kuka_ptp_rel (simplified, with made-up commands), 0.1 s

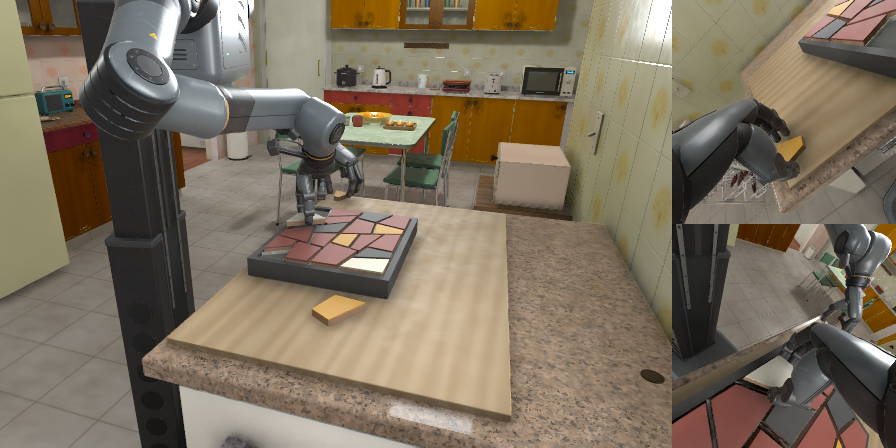R joints 8 65 -50 138 66 -60 -44, 292 -119 70, 1 -8 -100, -21 97 -8, 46, tips 17 15 123, 26 78 125, 6 77 125, -13 42 57. L joints -29 40 -34 131 -2 -48 26, 346 170 34, 1 -1 -100, -94 35 -1, 42, tips 17 -17 124, 26 -76 124, 6 -76 124, -13 -40 67. Torso joints 922. Base. Camera 406 -1057 414, -5 93 -36, 100 6 2

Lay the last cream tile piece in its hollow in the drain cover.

R: PTP_REL {A1 -0.04, A2 -0.02, A3 -0.05, A4 -0.13, A5 -0.02, A6 0.08, A7 -0.12}
R: GRIP(31.6)
R: SET_thumb({thumb_x 0.0, thumb_y -3.7, thumb_z 0.9})
R: SET_index({index_x 1.0, index_y 2.6, index_z 0.8})
R: SET_middle({middle_x 0.0, middle_y 1.1, middle_z 0.6})
R: SET_ring({ring_x -0.2, ring_y 1.4, ring_z -1.3})
L: PTP_REL {A1 0.01, A2 -0.09, A3 -0.05, A4 -0.22, A5 -0.08, A6 0.16, A7 -0.01}
L: GRIP(38.7)
L: SET_thumb({thumb_x 0.1, thumb_y -2.9, thumb_z 0.0})
L: SET_index({index_x 0.0, index_y 1.6, index_z -0.2})
L: SET_middle({middle_x 0.0, middle_y 3.1, middle_z 0.0})
